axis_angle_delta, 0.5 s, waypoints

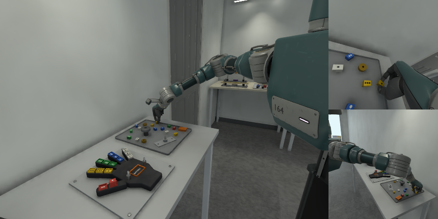R 452 -576 24, 3 -6 -100, 46 -88 7, 3, tips 15 33 124, 16 60 125, 6 44 69, -10 41 61, -21 40 55. Base. Camera 385 355 407, 2 -95 -31, -100 -1 -3

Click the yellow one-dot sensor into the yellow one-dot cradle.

position: 1.2 3.5 5.2; rotation: 0.01 -0.04 1.00 10.0; gripper: 0.0; thumb: 0.0 0.4 -0.1; index: 0.0 -0.3 -0.1; middle: 0.0 0.0 0.0; ring: 0.0 -0.1 0.0; little: 0.0 0.0 0.0
base: 0.0 0.0 0.0
